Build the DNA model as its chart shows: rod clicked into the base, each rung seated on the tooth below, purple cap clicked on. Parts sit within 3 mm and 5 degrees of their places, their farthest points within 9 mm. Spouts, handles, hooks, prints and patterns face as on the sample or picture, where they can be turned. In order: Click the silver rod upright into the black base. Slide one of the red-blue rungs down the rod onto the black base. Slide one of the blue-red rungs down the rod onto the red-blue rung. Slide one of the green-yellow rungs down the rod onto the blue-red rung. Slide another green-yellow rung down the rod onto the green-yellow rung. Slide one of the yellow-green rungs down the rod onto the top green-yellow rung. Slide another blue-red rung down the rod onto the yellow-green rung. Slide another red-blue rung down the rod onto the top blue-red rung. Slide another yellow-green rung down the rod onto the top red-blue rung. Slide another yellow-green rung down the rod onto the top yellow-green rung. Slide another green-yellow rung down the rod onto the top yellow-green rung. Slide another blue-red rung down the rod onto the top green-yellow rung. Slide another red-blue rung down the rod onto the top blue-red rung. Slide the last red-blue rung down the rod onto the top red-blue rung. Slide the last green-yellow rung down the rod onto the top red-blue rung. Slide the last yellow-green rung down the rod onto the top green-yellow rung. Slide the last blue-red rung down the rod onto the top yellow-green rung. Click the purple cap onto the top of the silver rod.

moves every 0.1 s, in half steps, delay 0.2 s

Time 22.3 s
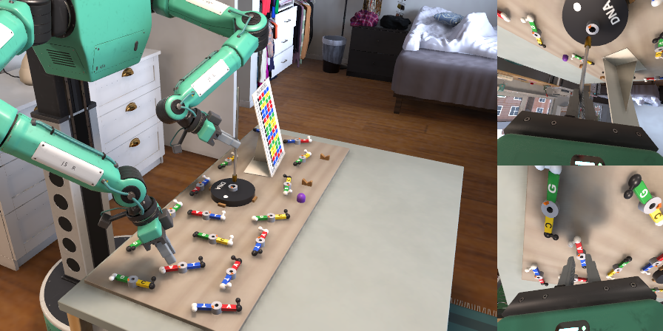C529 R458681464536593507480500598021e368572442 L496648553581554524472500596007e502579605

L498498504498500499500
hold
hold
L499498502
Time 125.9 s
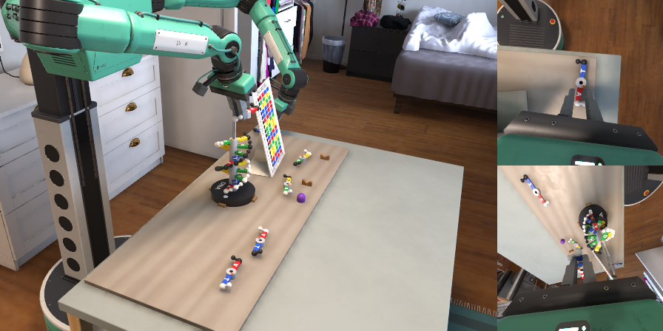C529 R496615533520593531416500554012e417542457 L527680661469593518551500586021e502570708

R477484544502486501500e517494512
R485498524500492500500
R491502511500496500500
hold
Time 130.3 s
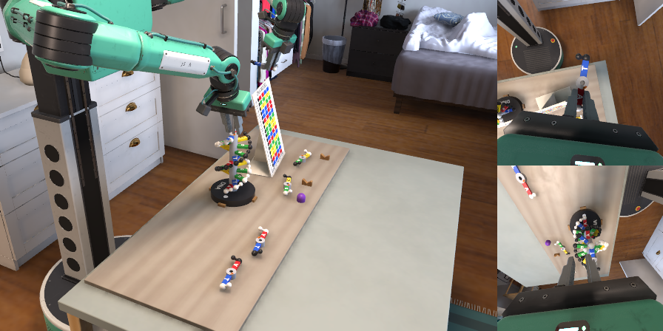C529 R494633532515593534408500539022e417554456 L519613635475593528574500567011e504544704

R524568419500496500500e498542499 L466472396500520500500
R523570421e499548502 L465484394498520499500
R523572423498498499500e502552505 L467492394498518499500
R523574423498498499500e509548508 L467498394499518502500
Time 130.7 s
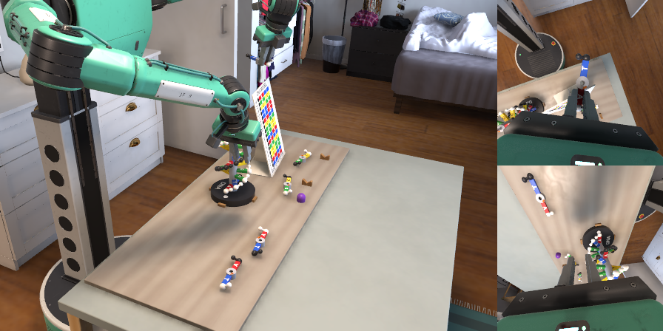C529 R499646517513593535407499537022e416561455 L514607616479593531582499557011e510539689

R524574425499496497500e514548513 L467500394499518502500
R525574428 L467500394500518500500
R523572432498498499500 L467498394498516499500
R516570442498498499500 L466502396498516499500
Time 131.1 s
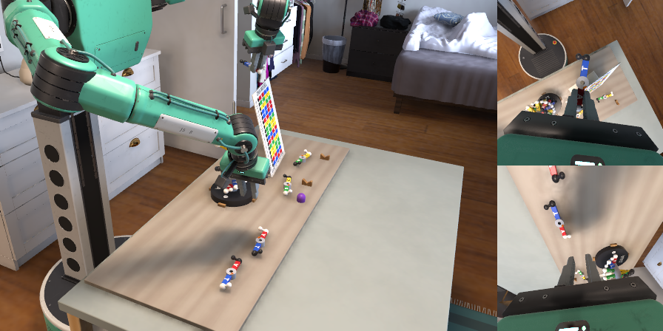C529 R505664498512593535406499534022e417574457 L507606590484593534590500544011e515537660

R513562455498498499500 L466502396498518499500e491506385
R507546473 L468502397498518499500e484504386
R503530488 L467504399498518499500e478510388
R502510496 L472506409500516500500e476514400
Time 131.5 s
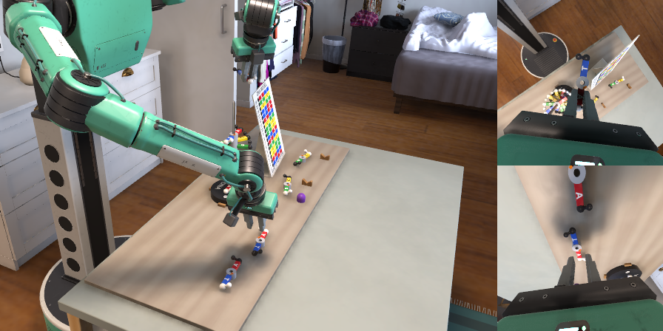C529 R509677487512593535406499533022e419582460 L501606571488593535594500534011e514538642

R499502502500500500500 L476508424500514500500e475516415
L483510449498508499500e481514442
L490510474498504499500
L497506492
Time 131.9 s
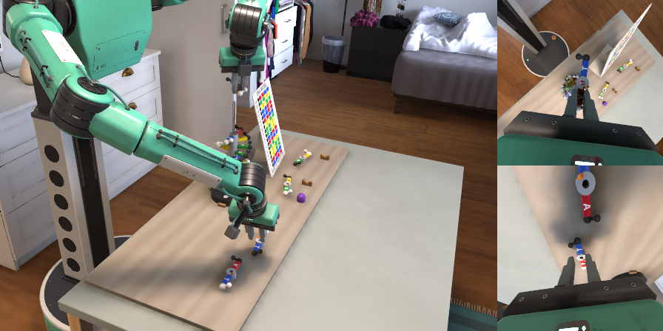C529 R509681485512593535405499533022e420585462 L495608549492593537598500521011e508540619

hold
hold
hold
hold
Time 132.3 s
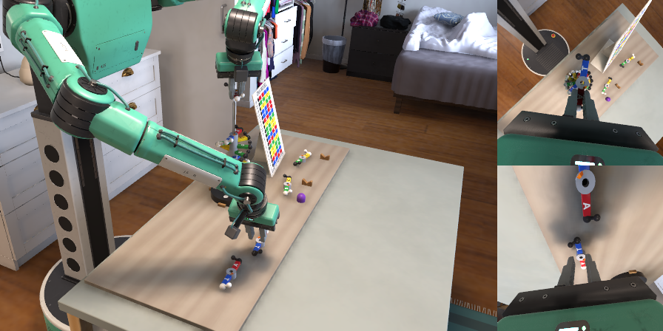C529 R509681485512593535405499533022e420585462 L495609546493593536598500520011e508541617

hold
hold
R499496506 L499500506
R501494507
hold
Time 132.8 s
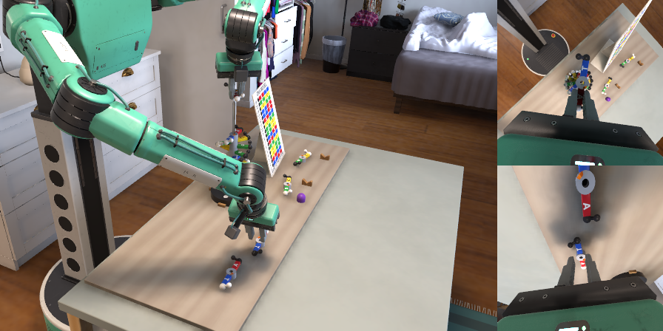C529 R509681485512593535405499533022e420585462 L495609546493593536598500520011e508541617

hold
L498498504
hold
R497506503 L498504504
R498516504 L498512504
R498528504 L498520504500502500500
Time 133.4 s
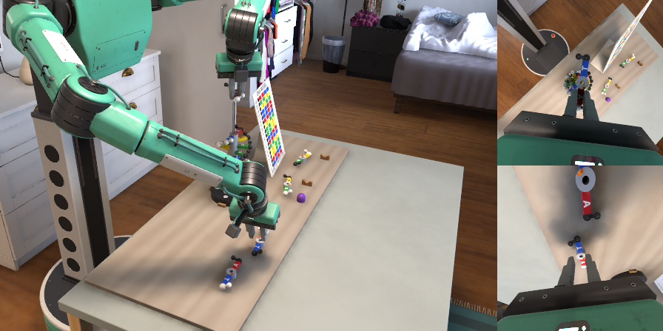C529 R509681485512593535405499533022e421585462 L495610547493593536598500521011e508541617

R499536502 L499524502
R497534501 L499534502
R499520502e515514515 L498542504
R498508504 L498562504
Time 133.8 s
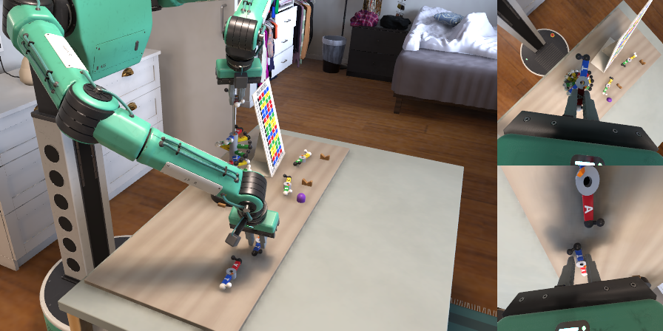C529 R509688485511593535405499532022e422590465 L495616547493593537598500520011e508545617

R499500502498500499479 L498578504e499542487
L498580504
L499564502
L499546502
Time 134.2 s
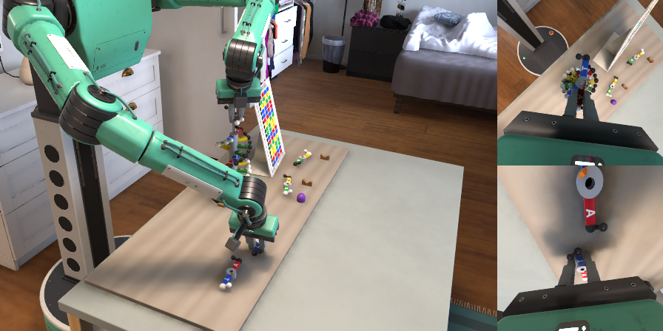C529 R510690486512593535405500533012e423590465 L495629547493593537598500520011e509551615

L498528504
R498492504 L498512504
R498482504 L498502504500500500510
R498462504
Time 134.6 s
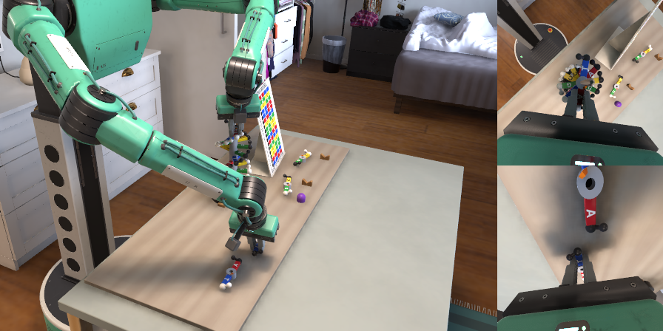C529 R509689486512593535405500533012e423590465 L495638547493593537598499520011e508557614

R498444506500502500500
R496430515500512500500
R490424528500522500500e481450472
R488426538500528500500e482446475 L499488502
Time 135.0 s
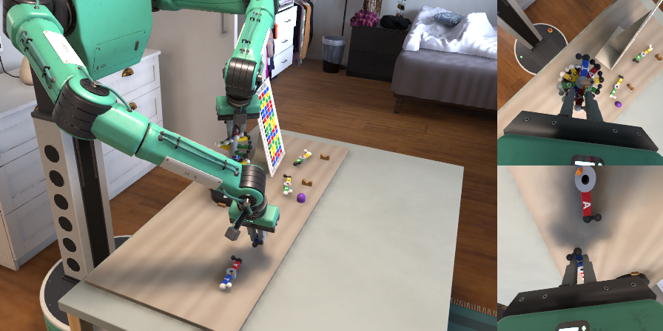C529 R509681486512593535406500534012e421586463 L495638547493593537598500520021e508557614

R488432543502532501500e485446480 L499476502
R488440543502534501500 L499462502
R489444541500534500500 L502454501498500499500
R488446543500534500500 L520460500496504498500
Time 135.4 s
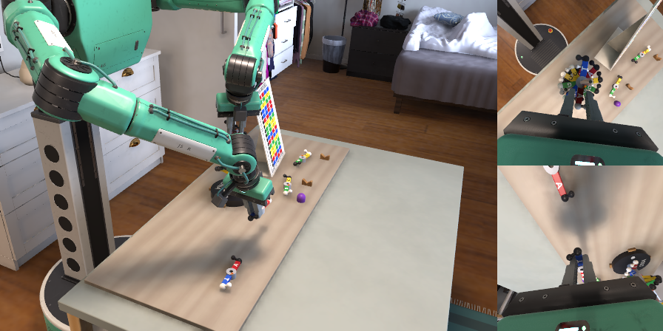C529 R507665494521593530417500556012e415571456 L495634547493593537598500520021e508555614

R488448543500534500500 L542478499492508499500e503486508
R488448543502534501500e506452501 L571498496487512499500e506498516
R490448544502534501500e509452504 L595514493484518497500e508512517
R490448544499536502500e508458506 L606528496481520498500e511526520
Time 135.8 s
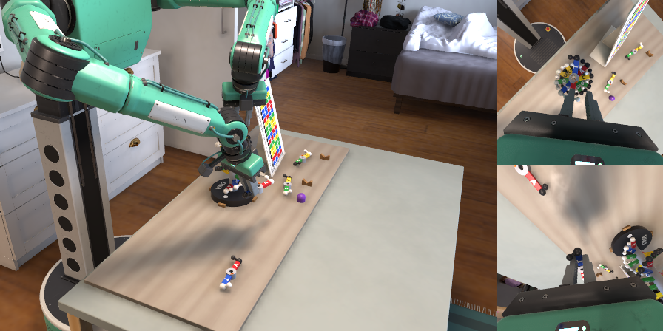C529 R505656502528593525432501573012e414564454 L501629546495594533599499516021e509552616

R488450543499536502500e510462507 L608534501478522499500e511528529
R487450540500534500500e511464509 L601542519477524499500
R487448540500534500500 L593546538477526499500
R486448542500536500500 L578550557476526500500
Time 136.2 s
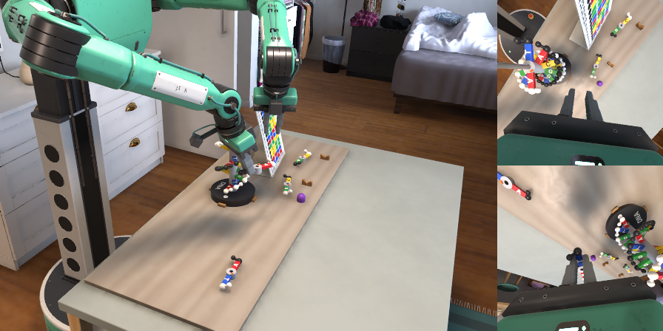C529 R503646510533593517452501588012e415554455 L523635545500598521600500501021e511555621

R487448545502534501500 L563548571475526502500
R486450542502534501500 L552550586477524503500e517530603
R487450540500534500500 L541548592479522504500
R484450541500534500500 L529546593479522504500
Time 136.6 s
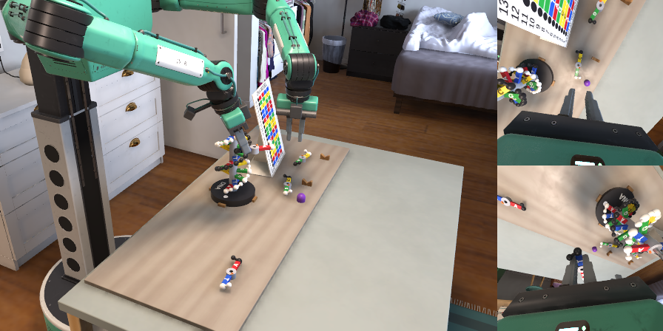C529 R501635518536593509475500597012e417547457 L539645557501600503598500482021e516562639

R484450541500534500500 L527546594481522505500
R485450539500536500500 L526546596482520505500e490536594
R485450539500536500500 L524546595482520507500e486532588
R485452539500534500500e530466532 L522546595482520507500e482534582
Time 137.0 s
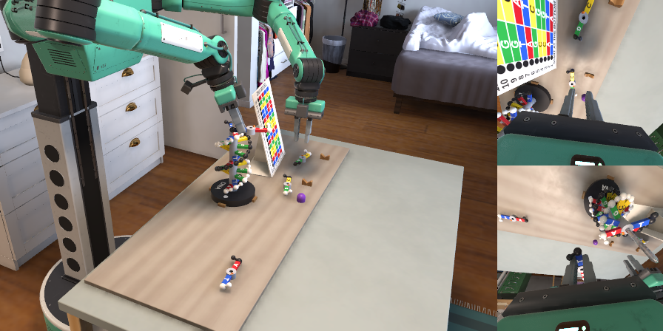C529 R498623528538593498504501600012e422539461 L547657580496599488594499465021e516570667

R485454539500534500500 L522546595483520508500e476540575
R484454541500534500500 L522546595483520508500e478540560
R482458542500534500500 L522552595483520510500e476542551
R481464544500534500500 L519552582485518509500e479542534
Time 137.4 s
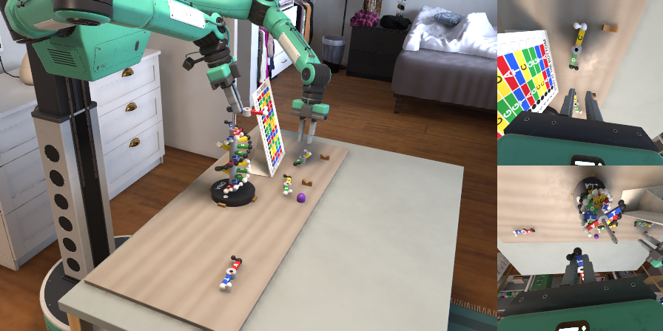C529 R495613536536593488529501596012e428532468 L552667600488596476587499451021e512577684

R481468544500534500500 L515548567489516506500e484538517
R479478548502534501500 L508540543494512504500e491530501
R479488550500532500500 L503528523497506503500e497520492
R480500546500528500500 L499514506
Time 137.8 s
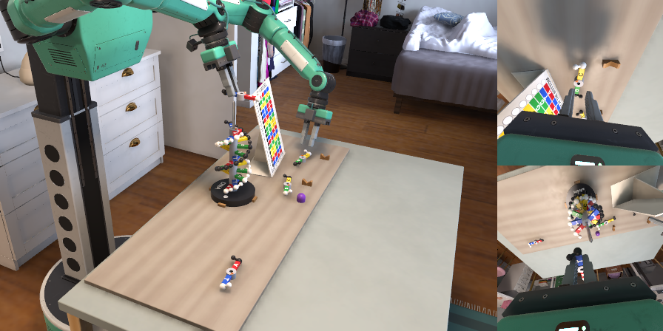C529 R492607546532593480552501585012e435526478 L556678615480593470581499442021e508585690

R481510540500526500500 L499504502
R486514527500518500500
R491514516500508500500
R493510506
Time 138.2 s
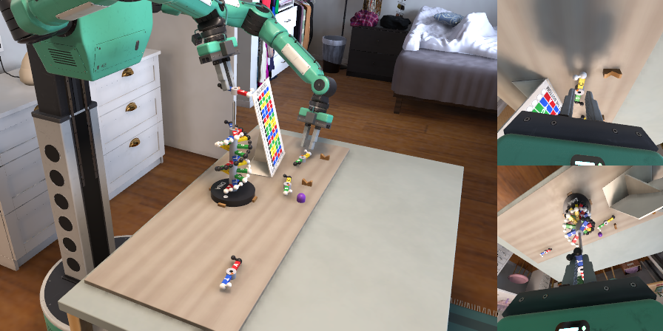C529 R489609555528592474567501574012e443526487 L556680616479593469581499441021e508586689

R496504500
hold
R498498499501502498500
hold
